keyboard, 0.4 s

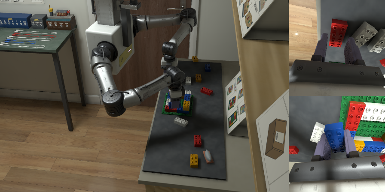R 123 1028 1371, 0 100 0, -8 0 100, 30. L 117 1060 1715, 0 100 0, 99 0 -16, 38. Base. Camera 1119, -2 58 82, 100 3 0

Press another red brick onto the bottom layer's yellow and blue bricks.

R> d14 f7 w29 e12 x9
